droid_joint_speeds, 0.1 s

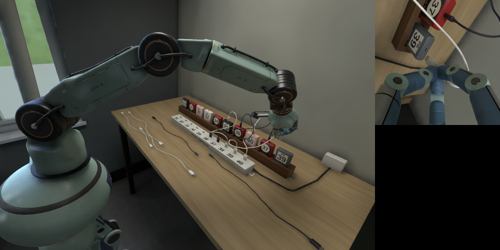R joints 35 52 54 36 47 -55, 691 -359 213, 59 7 -81, 81 1 59, 0, tips 0 -7 147, 6 3 147, -7 3 147. Torso joints 314. Base. Camera 28 -621 556, 53 70 -48, 81 -59 3

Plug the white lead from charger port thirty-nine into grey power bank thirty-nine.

[-0.07, 0.67, -0.83, 0.02, 0.02, -0.04, 1.00, 0.000, 0.000, 0.000, 0.000, 0.000, 0.000, 0.000, 0.000, 0.000, 0.000, 0.000, 0.000, 0.00]
